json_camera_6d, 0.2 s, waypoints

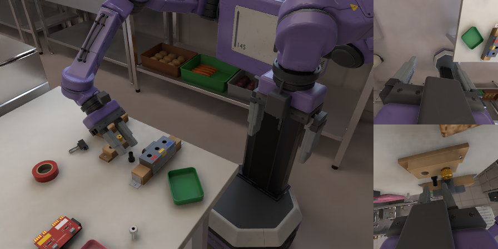R -161 58 831, 59 80 12, 57 -52 64, 32. L 167 28 561, 0 79 62, -71 -43 55, 94. Camera 608, 0 -78 -62
{"right": {"position": [-0.161, 0.058, 0.831], "rotation": [-0.578, 0.307, 0.756, 0.566, -0.516, 0.643], "gripper": 0.032}, "left": {"position": [0.167, 0.028, 0.561], "rotation": [-0.700, 0.443, -0.560, -0.714, -0.433, 0.550], "gripper": 0.094}}

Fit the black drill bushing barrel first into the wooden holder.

{"right": {"position": [-0.160, 0.071, 0.842], "rotation": [-0.579, 0.307, 0.755, 0.566, -0.515, 0.643], "gripper": 0.032}, "left": {"position": [0.167, 0.028, 0.561], "rotation": [-0.700, 0.443, -0.560, -0.714, -0.433, 0.550], "gripper": 0.094}}
